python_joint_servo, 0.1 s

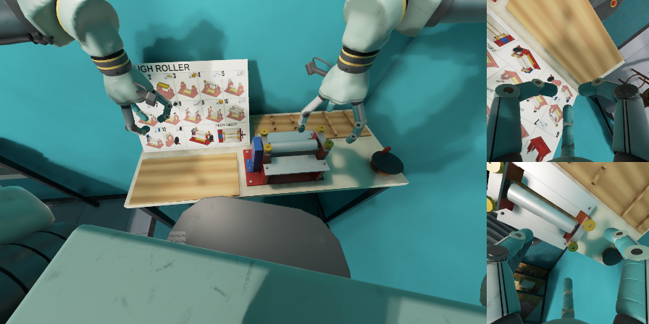R joints 122 30 -109 107 -100 103 -69, 458 -147 215, 3 -9 -100, 30 -95 10, 120, tips 0 -67 147, 60 34 147, -59 34 147. L joints 134 62 -122 120 -103 105 -159, 391 328 198, 0 -1 -100, -100 -5 0, 35, tips 0 26 133, 22 -13 132, -22 -13 133. Torso joints 311. Base. Camera 96 14 514, 56 10 -82, 18 -98 0
right.servo_j([2.131, 0.531, -1.903, 1.863, -1.745, 1.797, -1.211])
right.gripper.move(0.120)
right.move_thumb(0.000, -0.067, 0.147)
right.move_index(0.060, 0.034, 0.147)
right.move_middle(-0.059, 0.034, 0.147)
left.servo_j([2.343, 1.086, -2.138, 2.088, -1.793, 1.838, -2.775])
left.gripper.move(0.035)
left.move_thumb(0.000, 0.026, 0.133)
left.move_index(0.022, -0.013, 0.132)
left.move_middle(-0.022, -0.013, 0.133)
torso.move(0.311)
base.move(0.000, 0.000, 0.000)

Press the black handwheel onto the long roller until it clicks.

right.servo_j([2.152, 0.716, -1.993, 1.838, -1.779, 1.800, -1.445])
right.gripper.move(0.118)
right.move_index(0.058, 0.033, 0.147)
right.move_middle(-0.058, 0.034, 0.147)
left.servo_j([2.342, 1.085, -2.138, 2.087, -1.794, 1.838, -2.775])
left.gripper.move(0.036)
